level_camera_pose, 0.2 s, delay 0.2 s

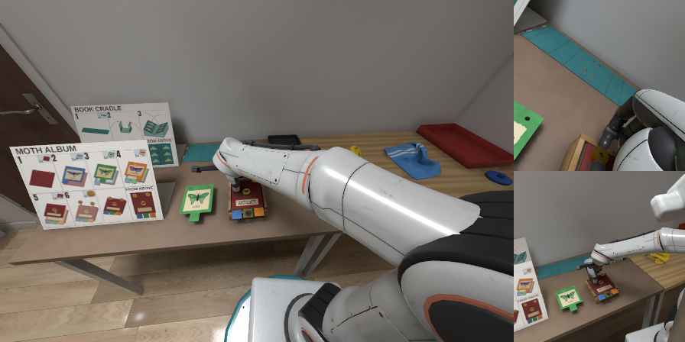R -79 538 467, 1 100 0, -1 0 100, 8, tips 25 47 154, 25 88 156, 9 64 90, -14 60 80, -31 59 72. Base. Camera 594, 0 70 71, 100 0 0
R480634367501600500499500600008t500500500i500500500m500500500r500500500l500500500 B500500500

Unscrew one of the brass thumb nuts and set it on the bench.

R480634367500600501496499600012t500496500i500502499m500498501r500499501l500499501
